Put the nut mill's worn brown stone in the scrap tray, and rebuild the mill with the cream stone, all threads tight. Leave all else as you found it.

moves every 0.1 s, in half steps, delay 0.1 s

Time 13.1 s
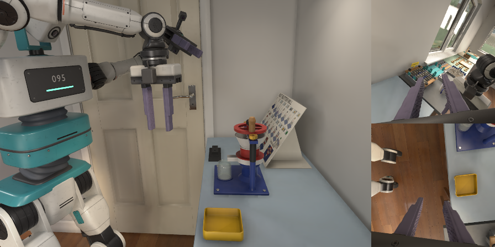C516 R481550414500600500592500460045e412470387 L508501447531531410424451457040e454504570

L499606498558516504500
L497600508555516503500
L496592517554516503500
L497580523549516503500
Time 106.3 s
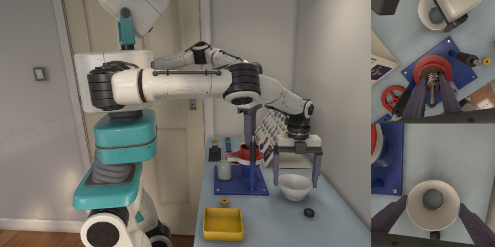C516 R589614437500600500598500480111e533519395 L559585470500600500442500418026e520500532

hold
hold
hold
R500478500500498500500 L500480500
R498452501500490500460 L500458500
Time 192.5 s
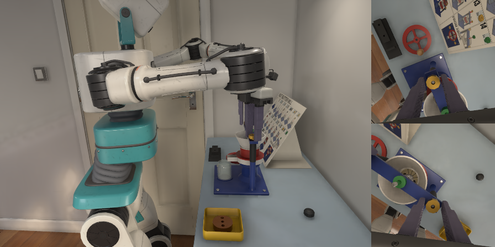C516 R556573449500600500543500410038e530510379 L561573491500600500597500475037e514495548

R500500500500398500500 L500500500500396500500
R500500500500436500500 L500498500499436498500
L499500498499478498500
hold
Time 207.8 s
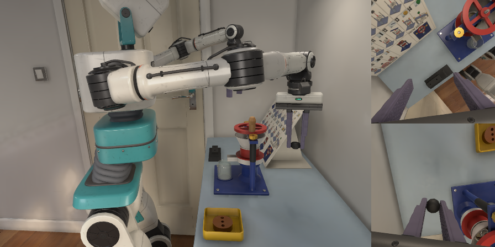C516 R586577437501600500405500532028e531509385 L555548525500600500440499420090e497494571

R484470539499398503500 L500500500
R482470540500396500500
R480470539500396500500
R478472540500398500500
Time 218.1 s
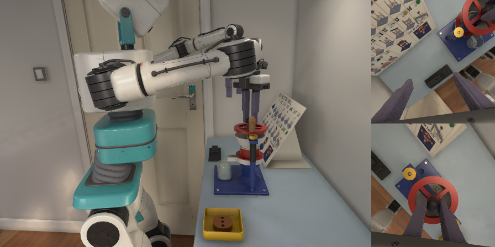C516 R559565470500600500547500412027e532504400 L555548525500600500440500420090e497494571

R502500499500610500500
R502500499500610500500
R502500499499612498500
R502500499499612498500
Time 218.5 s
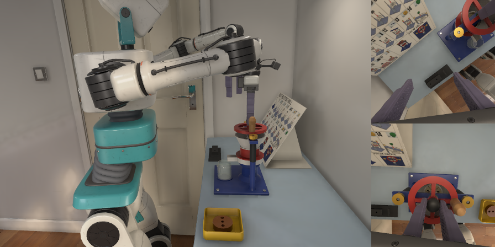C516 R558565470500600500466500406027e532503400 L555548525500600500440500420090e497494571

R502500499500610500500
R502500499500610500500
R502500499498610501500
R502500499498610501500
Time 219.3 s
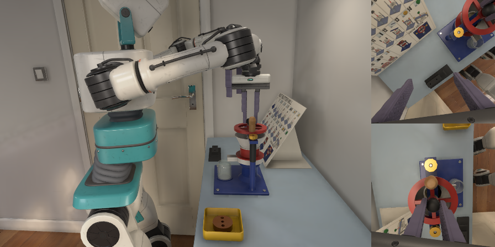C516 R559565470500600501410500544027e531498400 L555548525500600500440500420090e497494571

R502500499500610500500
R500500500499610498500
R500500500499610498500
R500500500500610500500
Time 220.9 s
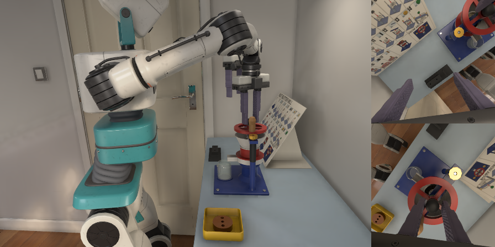C516 R559565471500600500590500544037e528491402 L555548525500600500440500420090e497494571

R500500500500392500500
R500500500500390500500
R502500499500390500500
R500500500500390500500
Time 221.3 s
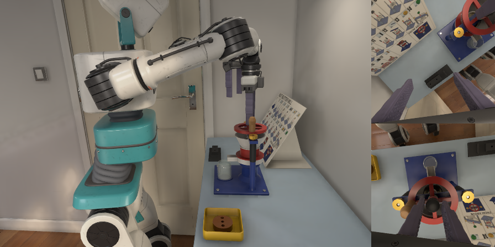C516 R559565470500600500529500596037e529494401 L555548525500600500440500420090e497494571

R500500500500390500500
R500502500500390500500
R500500500500390500500
R500500500500388500500
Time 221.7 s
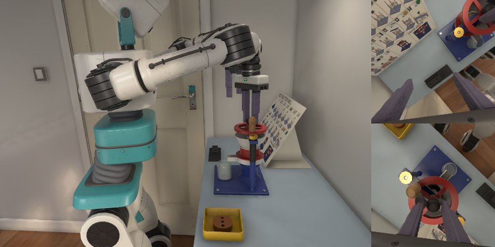C516 R559565470500600500458500591037e530497401 L555548525500600500440500420090e497494571

R500500500500388500500
R500500500498390501500
R500500500500390500500
R498502501501390502500
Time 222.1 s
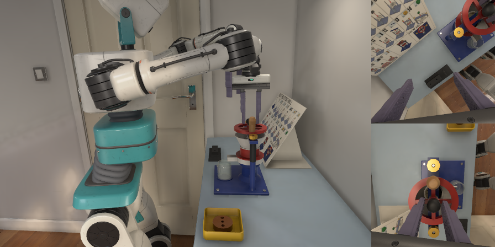C516 R559565470500600500404500528037e531500401 L555548525500600500440500420090e497494571

R500500500500390500500e502500504
R500500500500390500500
R500500500500390500500
R500500500500390500500
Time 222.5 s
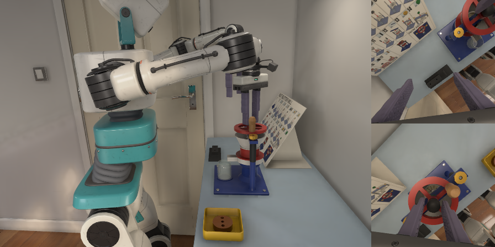C516 R559565470500600500415500448037e531501400 L555548525500600500440500420090e497493571

R500500500500390500500
R500500500500390500500
R500500500498390501500
R500500500498390501500
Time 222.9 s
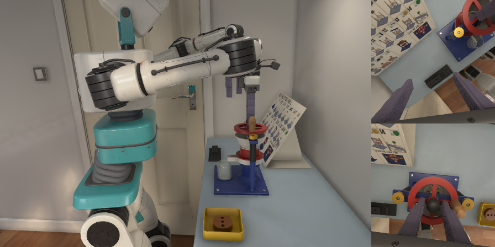C516 R559565470500600501492501400037e532503400 L555548525500600500440500420090e497494571

R500500500500390500500
R500500500500390500500
R500500500500398500500
R500500500500436500500
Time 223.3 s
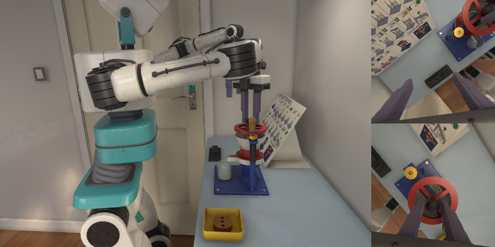C516 R559565470500600500568500427037e532505401 L555548525500600500440500420090e497494571

R500500500500478500500
R500500500500496500500
R500500500500500500463
hold
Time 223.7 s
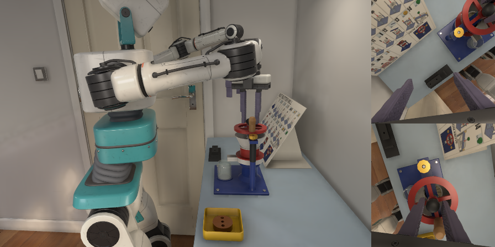C516 R559565470500600500586500450037e532506401 L555548525500600500440500420090e497494571

hold
hold
hold
hold
hold
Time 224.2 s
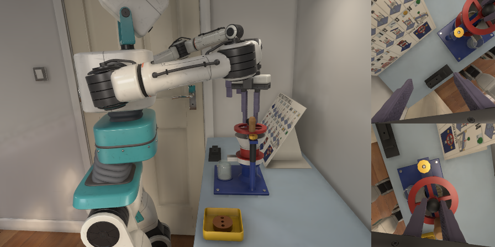C516 R559565470500600500586500449028e532506401 L555548525500600500440500420090e497494571

hold
R502500499500546500500
R502500499500594500500
R502500499500610500500
R500500500500610500500
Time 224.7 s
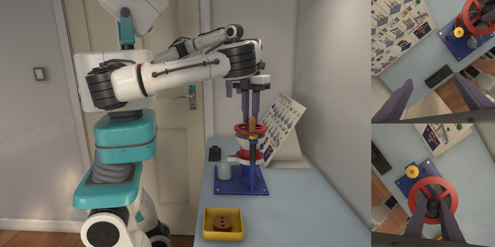C516 R559565470500600500556500417027e532505401 L555548525500600500440500420090e497494571

R500500500500610500500
R500500500500610500500e498486501
R500500500500610500500
R500500500500610500500
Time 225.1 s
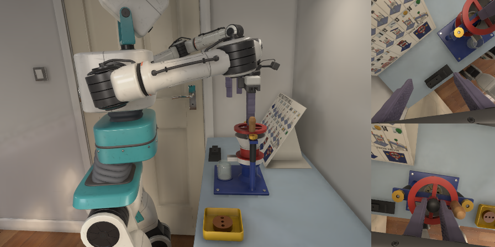C516 R559565470500600500476500403027e532504400 L555548525500600500440500420090e497494571

R500500500500610500500
R500500500500610500500
R500500500498610501500
R500500500498610501500
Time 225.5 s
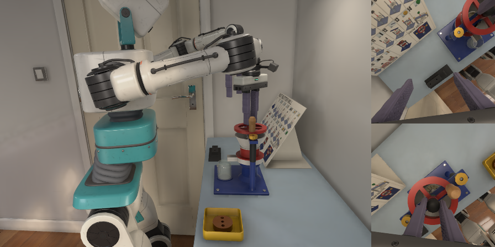C516 R559565470500600500412500453027e531502400 L555548525500600500440500420090e497494571

R500500500500612500500
R500500500500612500500
R503500501498610501500
R503500501498610501500
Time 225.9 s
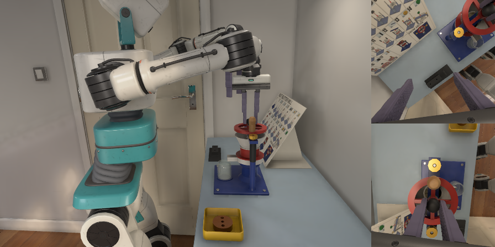C516 R559565470500600500406500534027e531500400 L555548525500600500440500420090e497494571

R503500501500610500500e496484502
R503500501499610498500
R503500501499610498500
R503500501499612498500
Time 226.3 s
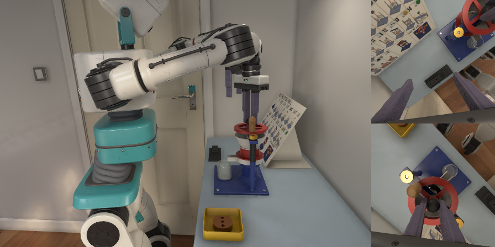C516 R558566470500600500462500593027e530497401 L555548525500600500440500420090e497493571

R503500501499612498500
R503500501499610498500
R502500499499610498500
R502500499500610500500
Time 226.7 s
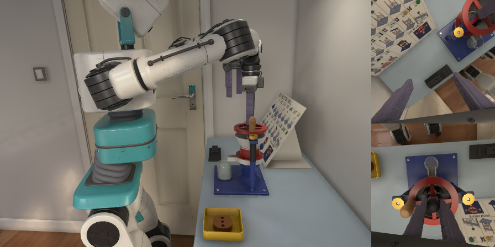C516 R558566470500600501544500590027e530495401 L555548525500600500440500420090e497494571

R502500499498610501500e492478508
R502500499497602499510
R502500499498566501500
R502500499500524500500
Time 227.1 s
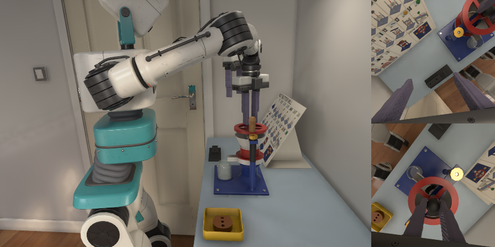C516 R559566470500600500594500534029e528491402 L555548525500600500440500420090e497493571

hold
R500500500498490501500
R500500500498452501500
R498502501500412500500
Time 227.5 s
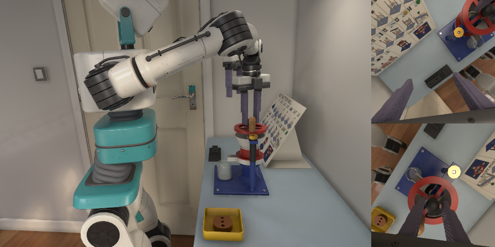C516 R559566470500600500593500537037e528490402 L555548525500600500440500420090e497493571

R498502501500394500500
R500500500500390500500
R500498500500390500500
R502500499500390500500
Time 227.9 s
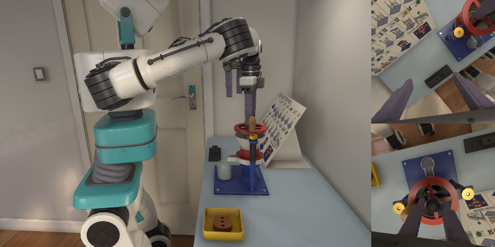C516 R559566470500600500539500592037e529494402 L555548525500600500440500420090e497493571

R502500499500390500500
R500500500501390502500
R500500500500390500500
R500500500500390500500
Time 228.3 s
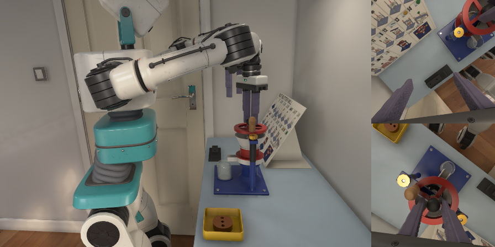C516 R559566470500600500458500591037e530497401 L555548525500600500440500420090e497493571

R500502500500388500500
R500500500501390502500
R500500500501390502500
R500500500500390500500
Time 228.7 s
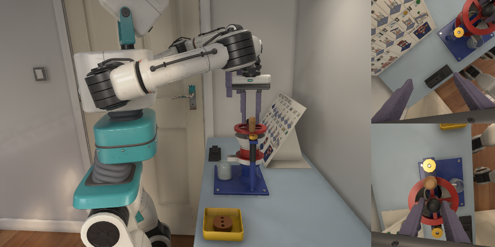C516 R559566470500600500404500529037e531500401 L555548525500600500440500420090e497493571

R500500500500390500500
R498500501500390500500
R498502501500390500500
R500500500500390500500
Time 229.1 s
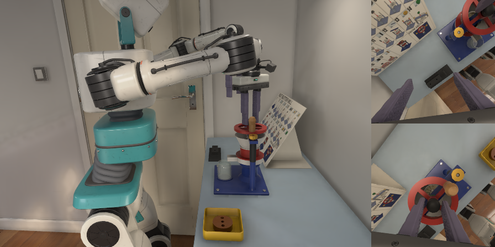C516 R559566470500600500410500457037e531502401 L555548525500600500440500420090e497493571

R500500500500390500500
R500500500500390500500
R500500500500390500500
R500500500498390501500
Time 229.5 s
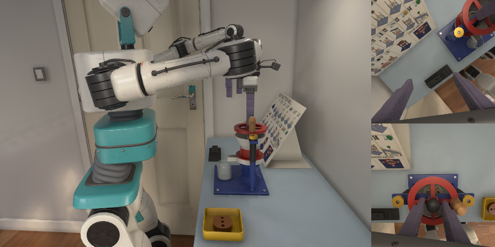C516 R559566470500600500471500404037e532504400 L555548525500600500440500420090e497493571

R500500500498388501500
R500500500501388502500
R500500500501390502500
R500500500500398500500
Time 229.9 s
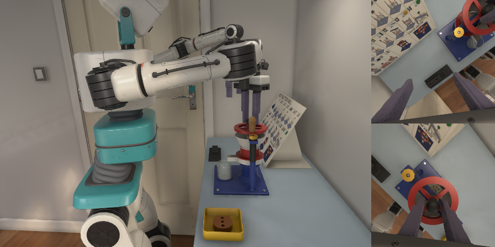C516 R559566470500600500561500421037e532506401 L555548525500600500440500420090e497493571

R500500500499436498500
R500500500500478500500
hold
R500500500500500500463
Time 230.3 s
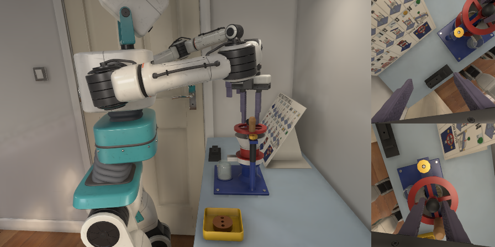C516 R559566470500600500586500450037e532506401 L555548525500600500440500420090e497493571

hold
hold
hold
hold
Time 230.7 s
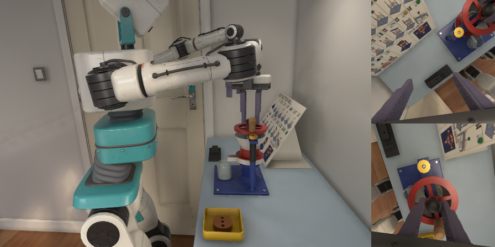C516 R559566470500600500586500450031e532506401 L555548525500600500440500420090e497493571

hold
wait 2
R502500499500548500500e498488501
R502500499500594500500
R502502499500608500500
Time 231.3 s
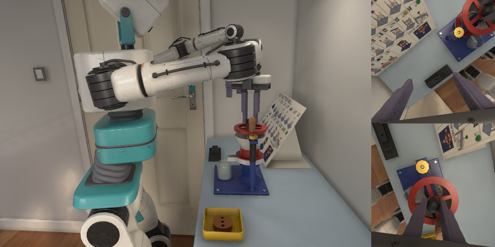C516 R559566470500600500578500438028e532505401 L555548525500600500440500420090e497494571

R502502499499610498500
R500502500499612498500
R500502500500610500500
R500502500500610500500
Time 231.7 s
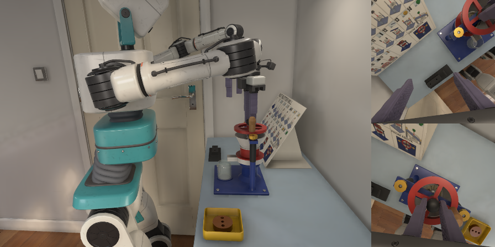C516 R559566470500600500507500400028e532504400 L555548525500600500440500420090e497494571

R500500500500610500500
R500500500500610500500
R500502500500610500500
R500502500500610500500
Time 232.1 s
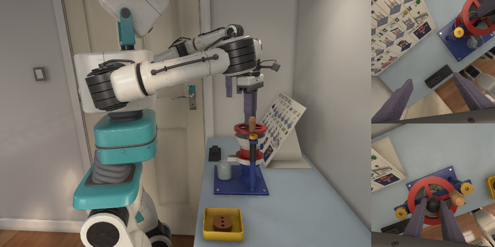C516 R559566470500600500439500421028e531503400 L555548525500600500440500420090e497494571

R500500500500612500500
R500500500500612500500
R500500500500610500500
R503500501500610500500
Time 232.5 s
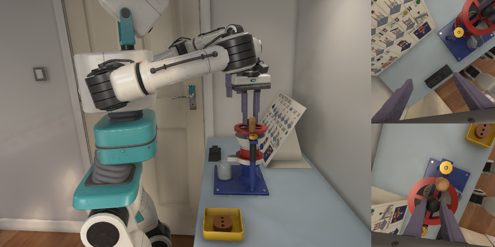C516 R559566470500600500400500504028e531501400 L555548525500600500440500420090e497494571

R503500501500610500500e497484503
R503500501500610500500
R503500501500610500500
R503500501500610500500
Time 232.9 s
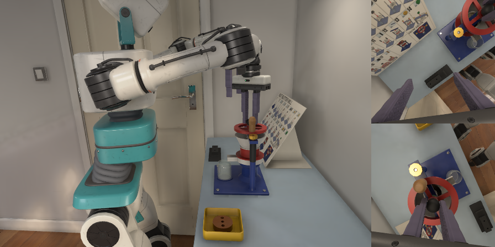C516 R559566470500600500436500576028e531498401 L555548525500600500440500420090e497493571

R503500501500610500500
R503500501500612500500
R503500501499612498500
R502500499499610498500
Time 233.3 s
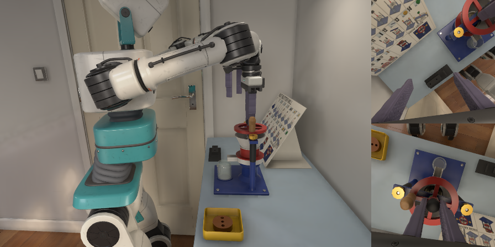C516 R558566470500600500514500599028e530496401 L555548525500600500440500420090e497494571

R502500499500610500500e494480507
R502500499500610500500
R502500499500604500510
R502500499498566501500
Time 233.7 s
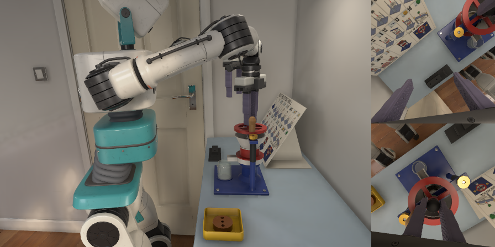C516 R559566470500600501583500556028e529492401 L555548525500600500440500420090e497494571

hold
hold
R500500500500492500500
R498502501500452500500
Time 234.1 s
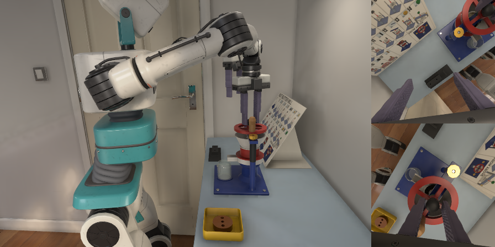C516 R559566470500600500595500530038e528491402 L555548525500600500440500420090e497494571

R498500501500410500500
R500500500500394500500
R500500500500390500500
R500502500500390500500
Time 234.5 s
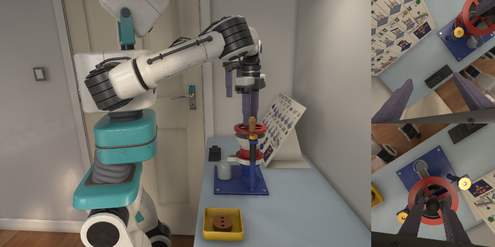C516 R559566470500600500565500576038e529493402 L555548525500600500440500420090e497494571

R500500500500390500500
R500500500500390500500
R500500500501390502500
R500500500500390500500
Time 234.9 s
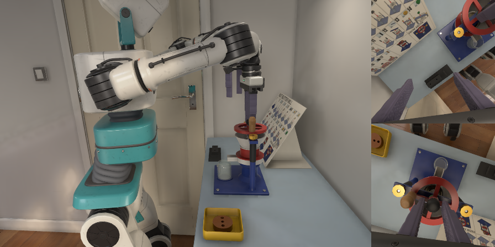C516 R559566470500600500487500599038e530497401 L555548525500600500440500420090e497494571

R500500500500390500500
R500500500500390500500
R500500500500390500500
R500500500500390500500
